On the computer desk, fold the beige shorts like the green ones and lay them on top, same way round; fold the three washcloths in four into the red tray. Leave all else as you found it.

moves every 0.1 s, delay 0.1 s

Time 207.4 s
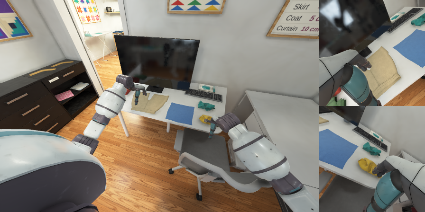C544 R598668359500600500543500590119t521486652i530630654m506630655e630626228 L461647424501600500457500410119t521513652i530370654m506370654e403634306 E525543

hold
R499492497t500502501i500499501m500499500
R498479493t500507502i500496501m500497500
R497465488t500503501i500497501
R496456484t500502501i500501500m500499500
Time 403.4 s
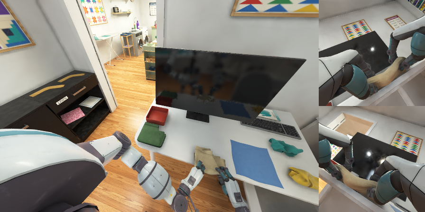C544 R597694296494553584496415553003t524551651i530574655m506573654e578647136 L570694305554554565466584459004t523457654i532433655m507433656e443639315 E525543

R502473510502500500500 L501473511501500499500e495489513
R502471513503500500500 L502471513502500498500e496488513
R502470515503500500500 L502470516503500498500e495487513
R501471516503500500500 L501471517503500498500e494487513
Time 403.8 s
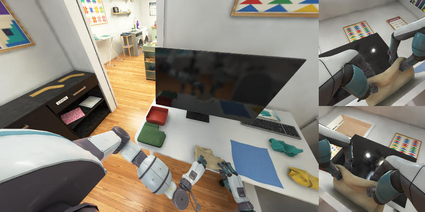C544 R597683301494551586496414550003t524551651i530575655m506573654e581646137 L570683310554551566467586460004t523457654i532433655m507433656e441635320 E525543

R500472517503500500500 L500472517503500498500e494487513
R500473518503500500500 L499474518502500498500e494487513
R499475518503500500500 L498475519502500498500e492486513
R497477519503500501500 L497477520502500498500e491486513
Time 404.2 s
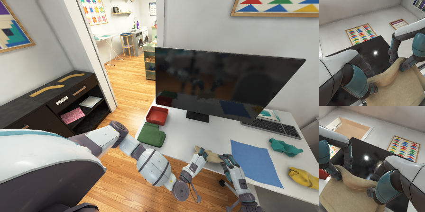C544 R597672308493547588496412547003t524551651i530575655m506573654e584647141 L570672317556548568470588463004t523457654i532433655m507433656e438629326 E525543

R494478520503500501500 L494478519502500498500e489485512
R492479521503500500500 L491479522503500498500e487484512
R489479523 L489479523e484483511
R488482523502500500500 L487482524502500499500e483483511
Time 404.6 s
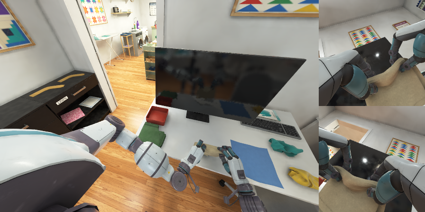C544 R594663317493544589497410544002t524551651i530575655m506573654e585650147 L567663326557545569472590466003t523457654i532433655m507433656e433622330 E525543

R487482523503500500500 L487483523502500498500e482483510
R486485522 L487485522502500498500e483484508
R488488519502500500500 L488488519502500499500e485486506
R491491514 L490492515e488489505
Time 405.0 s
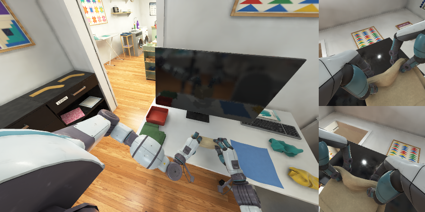C544 R589656326493542591497409541002t524551651i530575655m506573654e585653155 L562656335558542570473591468003t523457653i532433655m507433656e426616334 E525543

R495497507501500500500 L494496508
R498498503
L500499500
hold
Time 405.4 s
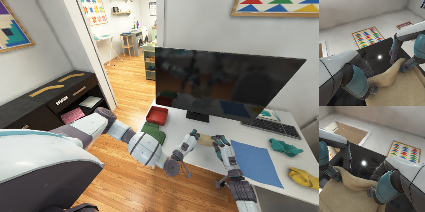C544 R587655328493541591497409541002t524551651i530575655m506573654e584654157 L560655337558542570473591468003t523457653i532433655m507433656e424614335 E525543

hold
hold
R501501500
L500501500
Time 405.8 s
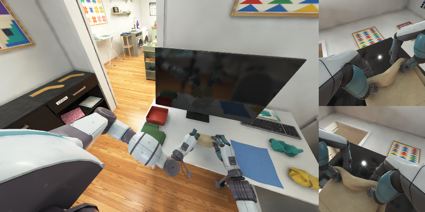C544 R587656328493541591497409541002t524551651i530575655m506573654e584654157 L560655337558541570473591468003t523457653i532433655m507433656e424614335 E525543

hold
hold
hold
hold
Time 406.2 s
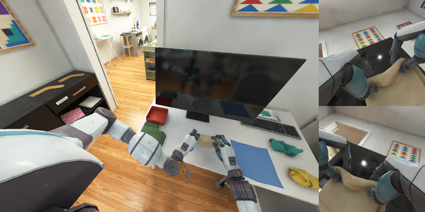C544 R587656328493541591497409541002t524551651i530575655m506573654e584654157 L560655337558541570473591468003t523457653i532433655m507433656e424614335 E525543

hold
hold
hold
hold
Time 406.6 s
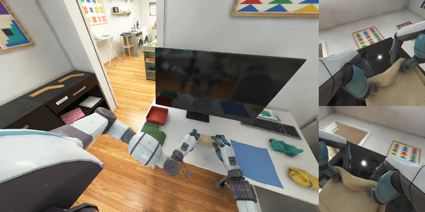C544 R587656328493541591497409541002t524551651i530575655m506573654e584654157 L560655337558542570473591468003t523457653i532433655m507433656e424614335 E525543

hold
hold
hold
hold
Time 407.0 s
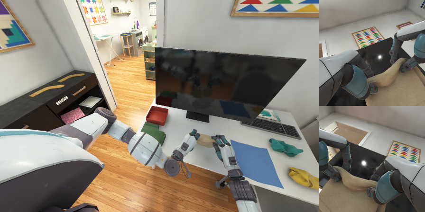C544 R588656328493541591497409541002t524551651i530575655m506573654e584654157 L560655337558542570473591468003t523457653i532433655m507433656e424614335 E525543

hold
hold
hold
hold
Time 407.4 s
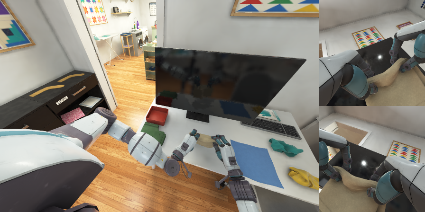C544 R587656328493541591497409541002t524551651i530575655m506573654e584654157 L560655337558542570473591468003t523457653i532433655m507433656e424614335 E525543

hold
hold
hold
hold
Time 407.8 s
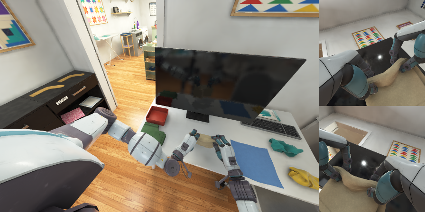C544 R588656328493541591497409541002t524551651i530575655m506573654e584654157 L560655337558542570473591468003t523457653i532433655m507433656e424614335 E525543

hold
hold
Re503499500
Re509496499
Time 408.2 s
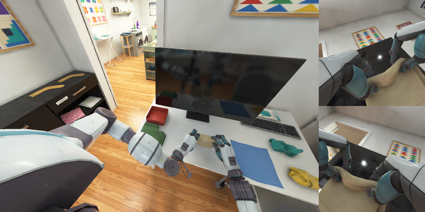C544 R587656328493541591497409541002t524551651i530575655m506573654e584654157 L560655337558542570473591468003t523457653i532433655m507433656e424614335 E525543

Re513495499
Re514494499
Re513495499
Re513494500
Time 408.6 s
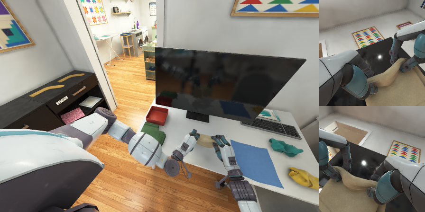C544 R588655328493541591497409541002t524551651i530575655m506573654e590652156 L560655337558541570473591468003t523457653i532433655m507433656e424614335 E525543

Re513494500
Re513494500
Re513494500
Re513494501
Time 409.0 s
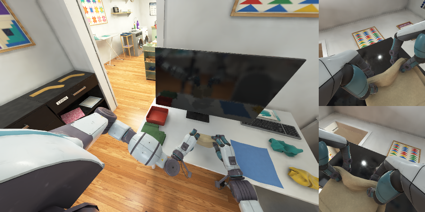C544 R588656328493541591497409541002t524551651i530575655m506573654e595649156 L560656337558542570473591468003t523457653i532433655m507433656e424614335 E525543

Re514494501
Re514493501
Re514493501
Re515492502
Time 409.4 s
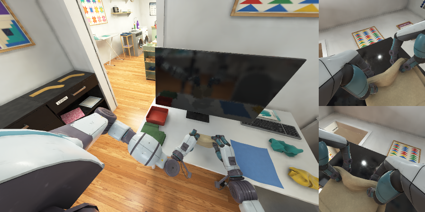C544 R588655329493540591497409540002t524551651i530575655m506573654e600647157 L560655337558541570474591468003t523457653i532433655m507433656e424614335 E525543

Re516492501
R500500500e516492502
Re517491503
Re518490503
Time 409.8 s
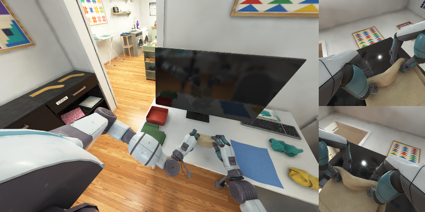C544 R588656328493541591497409541002t524551651i530575655m506573654e607644157 L560655337558541570473591468003t523457653i532433655m507433656e424614335 E525543

Re519489504
Re521488505
Re522487506 L500499500
Re523485506
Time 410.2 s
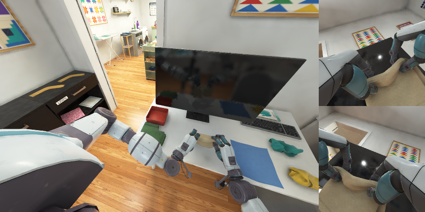C544 R587656328493541591497409541002t524551651i530575655m506573654e615639159 L560655337558542570473591468003t523457653i532433655m507433656e424614335 E525543

Re523484508
Re525483509
Re525482510
Re525481512
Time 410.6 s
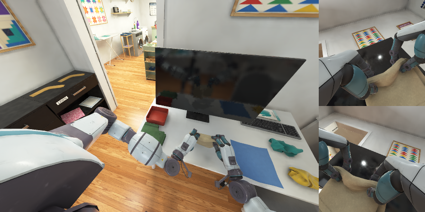C544 R587656328493541591497409541002t524551651i530575655m506573654e624632162 L560656337558542570473591468003t523457653i532433655m507433656e424615334 E525543

Re525480514
Re525480514
Re524480515
R498498501e520483515 L498498501
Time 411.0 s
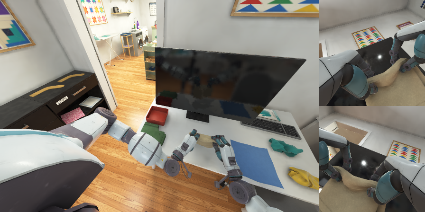C544 R587656328493541591497409540002t524551651i530575655m506573654e634624168 L560656337558542570473591468003t523457653i532433655m507433656e424614334 E525543

R493498505e508494512 L492497505
R485499508e496507509 L485499508
R478496512e488516509 L478496513
R474496515e485520511 L474496515
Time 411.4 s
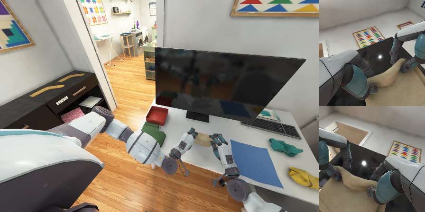C544 R582655331493540591497409540002t524551651i530575655m506573654e634625173 L555655340558542570473591468003t523457653i532433655m507433656e419611335 E525543

R471497517e482522514 L470496517
R469495518e480523515 L469496518
R468495518e478523516 L468496518
R468497518e478523516 L468498518
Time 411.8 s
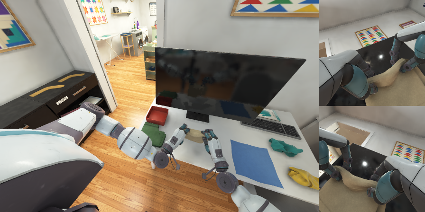C544 R570654339493541591497409541002t524551651i530575655m506573654e626635179 L543653347558542570473591468003t523457653i532433655m507433656e407604335 E525543

R468497518 L468497518
R468497518 L468497518
R468497517 L468497517e473482495
R468497517 L468497517e475481495
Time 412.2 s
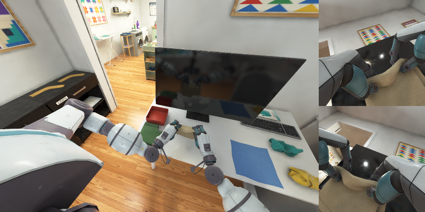C544 R557652346493541591497409540002t524551651i530575655m506573654e616644186 L530652354558542570473591468003t523457653i532433655m507433656e395597333 E525543

R468499517 L468499517e475482494
R468498517 L468499517e475483492
R467500516 L467500517e476483491
R467499517 L466499517e476483490
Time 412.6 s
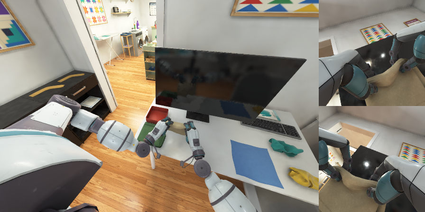C544 R544652352493541591497409541002t524551651i530575655m506573654e606651193 L516652361558542570473591468003t523457653i532433655m507433656e384589330 E525543

R465499518 L465499518e476482489
R463501518 L463501518e476483488
R462500519 L461500519e477482487
R461501519 L460502519e478483487
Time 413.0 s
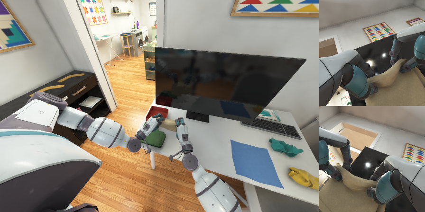C544 R531652359493541591497409540002t524551651i530575655m506573654e597655200 L504651367558541570474591468003t523457653i532433655m507433656e377584326 E525543

R461501519 L461501519e479483487
R462503518 L462503518e482486488
R465502517 L465501518
R468502515e479502522 L468502516
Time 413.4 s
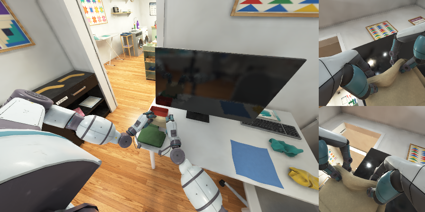C544 R514653368493541591497409540002t524551651i530575655m506573654e581660212 L486652376558541570474591468003t523457653i532433655m507433656e367575320 E525543

R474503513e489499522 L474503513
R479505510e492498518 L478506509
R484516504498500500500e491501508 L484515504499499501500
R487520499497500500500 L487521499498499501500
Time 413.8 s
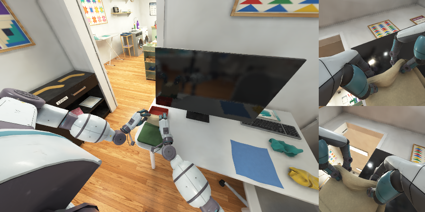C544 R504656372493541591497409541002t524551651i530575655m506573654e577660219 L477655380557542570473591468003t523457653i532433655m507433656e364574317 E525543

R490529492496500500500 L489528492498500502500
R491532487496499500500 L491532486498500503500
R493532482497500500500 L493531482498500503500
R494530479497500499500 L494530479497500502500
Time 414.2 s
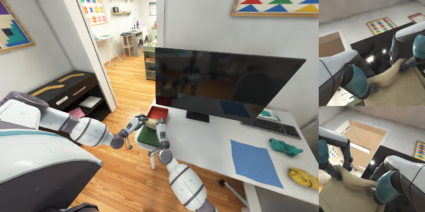C544 R500668367493546589497411545002t524551651i530575655m506573654e574661215 L473668375556546569471589465003t523457654i532433655m507433656e366578318 E525543

R494529478496500499500e500503485 L493528478497500502500e505510501
R494527478496500500500 L494528477497500502500e505510502
R494528478496500500500 L494527478496500503500e504510500
R493527478495500500500 L494527478496500504500e503510498
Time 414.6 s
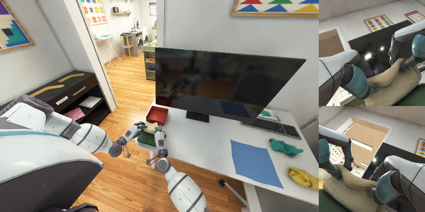C544 R498680357493550586496414550002t524551651i530575655m506573654e574662208 L470679366555551567468586461004t523457654i532433655m507433656e367583317 E525543

R494523480495500499500e489504479 L493524479496500504500e503508498
R494523481495500499500e488504479 L494523481496500503500
R495520485496500500500 L495519485496500503500
R496513491497500500500 L496513490497500503500
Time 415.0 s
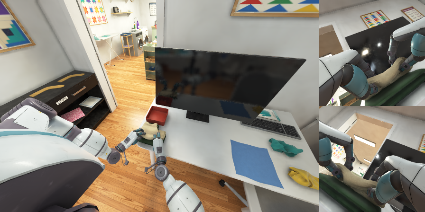C544 R496689350494556583496417555003t524551651i530574655m506573654e571664202 L468689359552556564465583457004t523457654i532433655m507433656e369586318 E525543

R498508495497500500500 L498508495
hold
hold
hold
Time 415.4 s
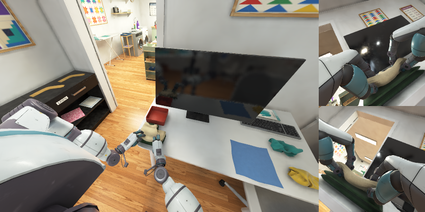C544 R495692349493558581496418558003t524550651i530574655m506573654e570664200 L468690357552557564464582456003t523457653i532433655m507433656e368586317 E525543

L499503500
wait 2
R500498501 L499500500
R500496501t501522491i499479492m501492497 L499497500t502468487i497522490m499512493
R500495501t499507497i500489496m500497498 L499495500t500482494i498509495m499504496
R500495500t498494501i500498499m500501500 L499495500500500500500t499493499i499501499m499499499
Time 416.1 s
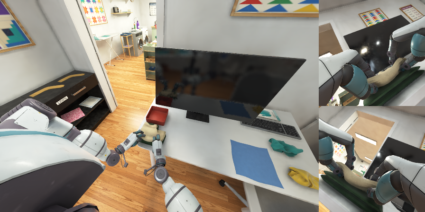C544 R495691349493558581496418558003t524550651i529574655m506573654e569664200 L468689357552558563463582455004t522457653i529433655m506433655e367585316 E525543

R500496499t497488502i501504499m500506500 L499496500t501500500i502495499m500494499
R499497499t497490502i500502500m500503501 L499496499t500498500i500498499m500498499
R499497499t498489502i500506501m500505501 L499496499t500500499i500496499m501495499
Rt499495501i500502501 L500497499t500498499i500499499m501498499
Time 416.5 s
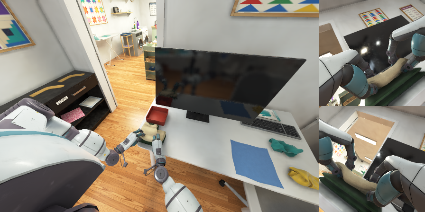C544 R495689349494558581496418558017t521539653i530577654m506577654e569664199 L467688357551558563463582455010t522458654i530427655m505428655e366584316 E525543

R500498499t500495500i500505500m500505500 L500498499t500502499i500496499m501495499
R500499499t500494500i500504500m500505500 Lt500506499i500493499m500493500
Rt500494500 L499499500t499510499i500490499
Rt500495500i500502500 Lt499509499i500493500
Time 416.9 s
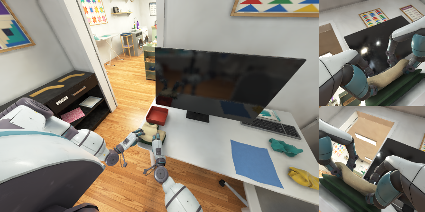C544 R495688348494558581496418558027t521534653i530582655m506582655e569664199 L467687356552558563463582455020t522461653i530421654m506421654e366584316 E525543

Rt500495500 Lt500504500i500499501
Lt500500501
Lt501498501
hold
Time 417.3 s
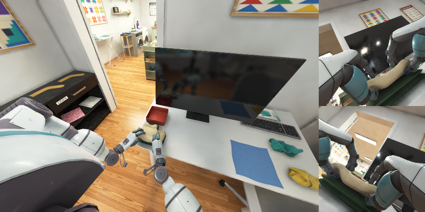C544 R495688348494558581496418558030t521533653i530583655m506583655e569664199 L467687356552558563463582455029t521467653i530418654m506419654e366584316 E525543

Lt500498500
R499501498t500495501i500501500 L500500499t500499500
R499501492 L496500493
R500501483t501494501i500501500m500501500 L490500486t500501500i500499500m500498500
R500501472i500501500 L484499477
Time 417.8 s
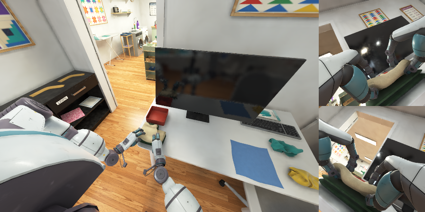C544 R494688347494558581496418558031t521533653i530584655m506583655e569664197 L467687355552558563463582455027t521466653i530418654m506419654e366584315 E525543

R501500465t500493501i500501500m500502500e511497473 L481498472i500498500
R504497463499500500500t500493501i500501500e514496470 L483495473499500501500t500502500i500498500m500498500
R510491466497499499500t499500500i500502500m500502500 L486491478497500502500m500499500
R516486471493498499500t500503500 L493485486493500505500t500503500i500497500m500498500
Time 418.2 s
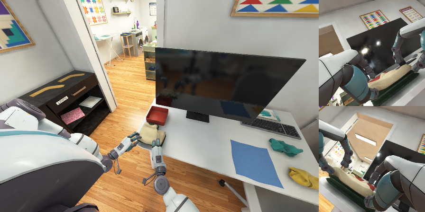C544 R496687333493559581496419559039t522526654i530585655m506585655e575663184 L459685344551559563462581454031t521467653i530416654m506416654e360580310 E525543

R524480478490496499500t500503500i500502500m500502500e528489477 L498478492490500508500t500501500i500499500
R529474481489496499500t500501500e544485490 L502472496489500509500t500503500i500497500m500497500
R532472481488495498500e558479503 L504470496489500509500t500501500i500499500m500499500
R532474482487495498500t500499500i500501500m500501500 L505470497488501509500t500503500i500497500m500497500
